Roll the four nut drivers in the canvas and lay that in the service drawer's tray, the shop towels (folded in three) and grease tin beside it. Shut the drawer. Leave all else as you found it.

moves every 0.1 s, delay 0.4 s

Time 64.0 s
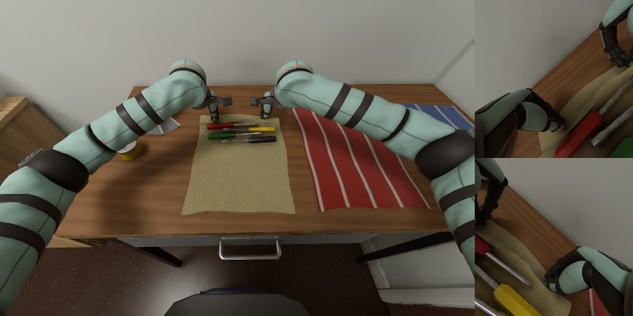C554 R521598357488599500500500600000t512536605i518545606m504544604e588560289 L483598357512599500500500400000t512463605i519460605m504460605e419571289 E500539

hold
Rt502514495i498492497m500499499
Rt503524490i498486494m500497497
Rt504532484i498480490m500494495
Lt505473486
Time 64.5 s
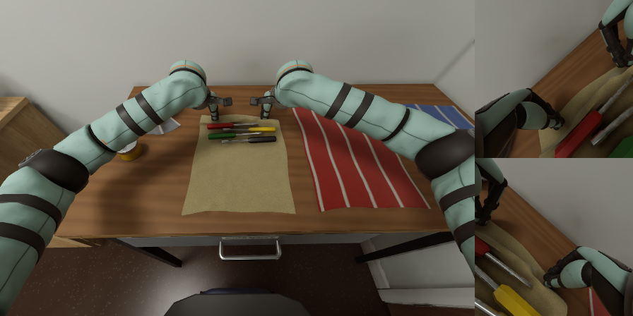C554 R521598358488599500500500600000t512536605i518543606m504539605e588560289 L483598357512599500500500400000t512459604i518461605m505460605e419571289 E500539

Rt505527486m501494497
hold
hold
hold
hold
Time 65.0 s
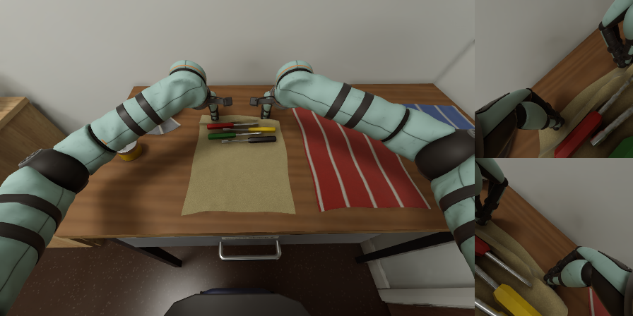C554 R521598357487599500500500600000t511543604i518542606m503539603e588560289 L483598357512599500500500400000t512459604i518461604m505461605e419571289 E500539

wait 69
Rt504524487i498482491m501495497 Lt505474487i497517491
Rt504522489i498484492 Lt504476489i497515492m500508496
Rt504525487i498481491m500494497 Lt505473486i497517490m500509495
Li497518490
R499501500i497480490
hold
hold
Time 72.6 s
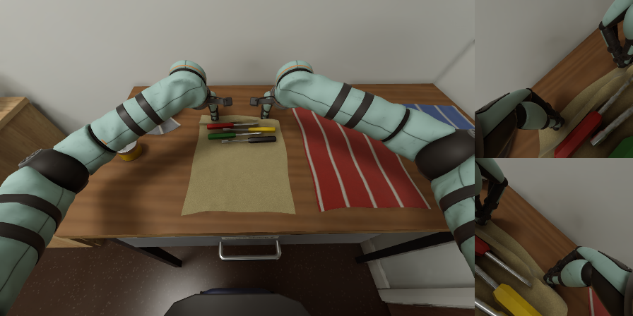C554 R521598357488599500500500600000t514543604i519544606m505539604e588560289 L483598357512599500500500400000t511459604i518461604m503461605e419571289 E500539

Li497518490
hold
hold
hold
hold
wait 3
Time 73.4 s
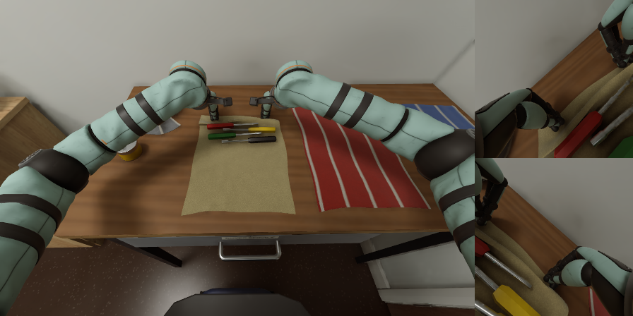C554 R521598358487599500500500600000t511545603i518541605m503538603e587560289 L483598357512599500500500400000t511457604i518461604m503461604e419571289 E500539

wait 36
Rt504516491i498486493m501498498 Lt504481491i498513493m501505497
R500501500t503505497i499492497m501501500 Lt503491496i499507497m501503499
R500501501t502490501i500504500m500507502 Lt502508501i500494501m501494501
R500500501t501488502i500506501m500506502 Lt502510501i500493501m500495501
R500501502t501488502i500506500m500510503 Lm501493501
R500500502t501490502i499505500m500508503 L500499499t501508502i500496501
R501501502t501488503i499512500m500511503 Lt501511502i500494501m501489501
R500501502t501490503i499509499m500507503 L500500499t501508501i500497500m501491501
R500501501t501486503i499513498m500511502 L500500499t501508500i499494500m501487500
R500501501t500494501i499508499m500508502 Lt500503500i499497500m501492501
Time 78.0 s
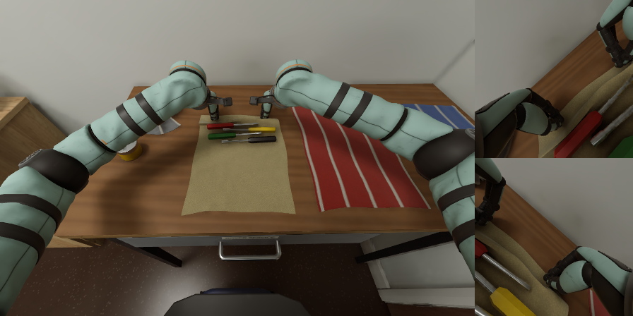C554 R521598359487599500500500600000t512541602i518543605m503540603e587560290 L483598357512599500500500400000t511460603i518456605m503458604e419571289 E500539

R500501501t500488501i500504501m500515502 Lt500507500i500494500m501488500
Rt499481501i501505502m500520502 Lt500513500i500490500m500485500
Rt499479500m500521501 Lt500516500m500484500
Rt500480499m500518501 Lt500515500m499488500
Rt500487499i500501500m500512501 Lt500508500i500497500m499494501
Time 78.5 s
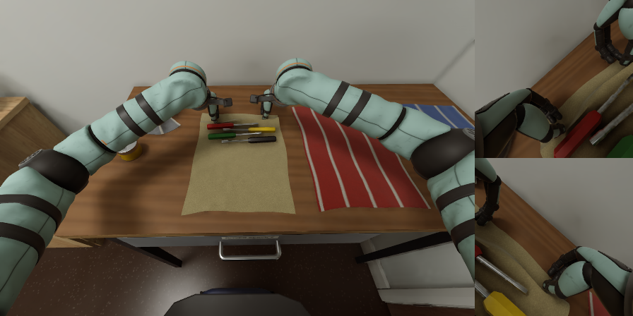C554 R522598360488599500500500600007t513532604i517557604m504547603e586560290 L483598357512599500500500400010t513470604i518450605m505446604e419571289 E500539

Lt500502501i500501500m499494501
Rt500502501m500505502 Lt501490500i500505499m499500501
Rt500508501m500503502 Lt501480497i500511498m499505501
Rt500509501m500502503 Lt502472492i499515495m500509499
Rt500508501m500501503 Li499512496m500509499
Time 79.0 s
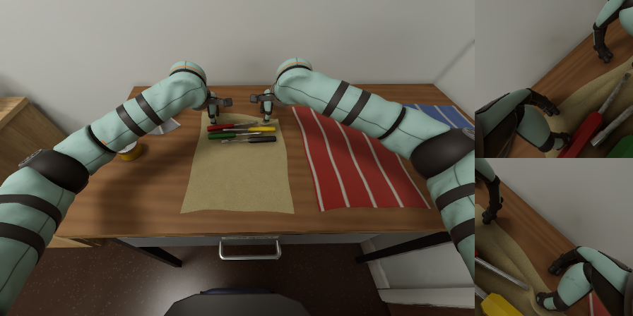C554 R522598360488599500500500600042t513509603i518561605m504567604e586560290 L483598357512599500500500400039t512487604i518440605m504431604e419571289 E500539

Rt500506500m499500502 L500500499t499513503i500490502m500506501
Rt500502500m499499502 Lm500503502
Rm499499502 Lm500502502
Rt500499500m500498502
Rm500497501 Lt500503500
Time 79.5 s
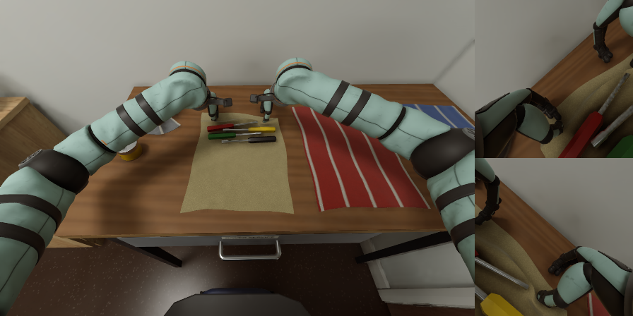C554 R522598361488599501500499600033t513517605i518561605m504566605e586560290 L483598357512599500500500400003t514462599i517453602m504438604e419571289 E500539

Rm500496501
R500502499499500499500m500495500 L500499500500500501500m500499501
R500500498499500498500 L500497500500500502500
R501498498500500497500m500495500 L499495501501500503500m499498501
R501495498500500497500m500496500 L498494502501500504500
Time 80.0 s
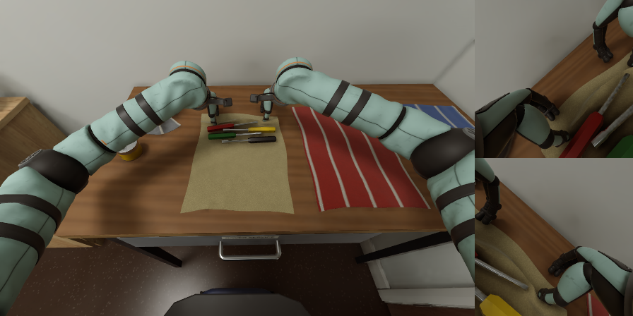C554 R522598361488599501500499600032t513518605i518561605m503565606e586560290 L483598357512599501500501400029t512482605i517440605m504441605e419571289 E500539

R502495497500500496500m500498499 L498495502501500505500m500499500
R502497497500500495500m500500499 L498497502501500505500m500500499
R502499497500500495500m500501499 L498499503500500505500
R502500498500500496500m500502500 L499500503500500504500
R501501498501500497500 L500501501
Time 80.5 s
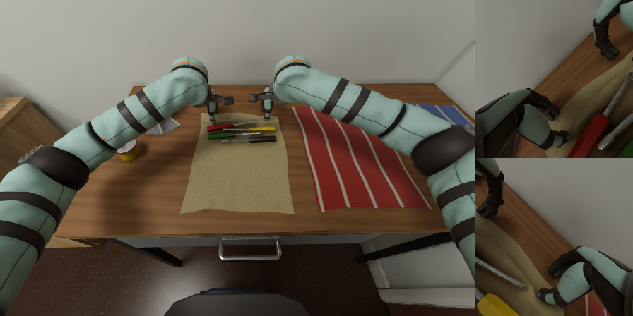C554 R523597360495600501500499600029t513518605i518561605m504559606e585558290 L482597358505600502500502400030t512482604i517440605m503439606e420569290 E500539

R500501498 L499501499
R500501499 L499501498
R500501499 L500501499
hold
hold
